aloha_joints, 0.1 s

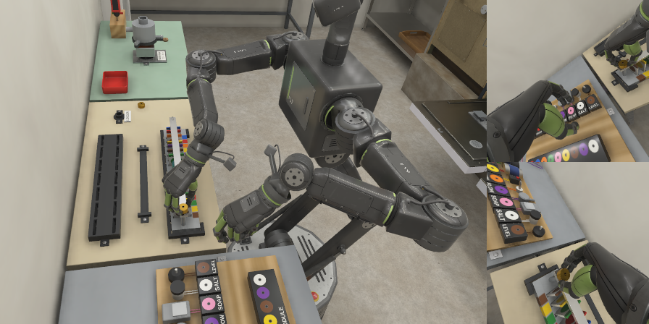R joints 85 -2 -95 83 -128 66 -115, 480 173 101, 1 0 -100, 86 51 1, 22, tips 15 24 124, 24 62 126, 6 61 126, -11 43 55, -22 42 51. L joints 72 95 -62 131 -105 67 -140, 383 367 204, 0 0 -100, -100 0 0, 45, tips 15 -17 124, 23 -76 125, 6 -77 125, -10 -40 66, -21 -39 60. Torso joints 443. Base. Camera 594 897 947, -27 -69 -67, -96 28 9
[1.250, 1.666, -1.075, 2.293, -1.840, 1.169, -2.440, 0.47, 0.015, -0.017, 0.124, 0.023, -0.076, 0.125, 0.006, -0.077, 0.125, -0.010, -0.040, 0.066, -0.021, -0.039, 0.060, 1.492, -0.042, -1.656, 1.457, -2.226, 1.147, -2.011, 0.23, 0.015, 0.024, 0.124, 0.024, 0.062, 0.126, 0.006, 0.061, 0.126, -0.011, 0.043, 0.055, -0.022, 0.042, 0.051, 0.443, 0.000, 0.000, 0.000]

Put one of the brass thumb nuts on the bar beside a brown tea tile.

[1.250, 1.666, -1.074, 2.295, -1.840, 1.169, -2.439, 0.47, 0.015, -0.016, 0.124, 0.023, -0.076, 0.125, 0.006, -0.076, 0.125, -0.010, -0.040, 0.066, -0.021, -0.039, 0.059, 1.510, -0.028, -1.645, 1.484, -2.218, 1.181, -1.983, 0.34, 0.015, 0.018, 0.124, 0.024, 0.071, 0.126, 0.006, 0.070, 0.126, -0.011, 0.043, 0.056, -0.022, 0.042, 0.051, 0.443, 0.000, 0.000, 0.000]
